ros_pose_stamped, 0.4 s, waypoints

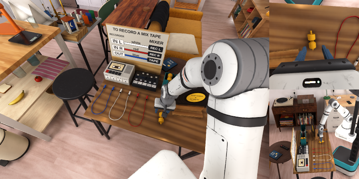R 294 381 73, 0 0 -100, -71 71 0, 54. Base. Head 55 55. Camera -34 209 779, 34 47 -82, 81 -58 0
pose: {position: {x: 0.2945, y: 0.3810, z: 0.0725}, orientation: {x: 0.382, y: -0.924, z: 0.001, w: 0.001}}
gripper: {position: 0.0545}
base: {forward: 0.0000, left: 0.0000, turn_left: 0.000}
head: {pan: 0.952, tilt: 0.953}

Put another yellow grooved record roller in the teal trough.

pose: {position: {x: 0.2965, y: 0.3794, z: 0.0603}, orientation: {x: 0.381, y: -0.924, z: 0.001, w: -0.001}}
base: {forward: 0.0002, left: 0.0000, turn_left: 0.000}
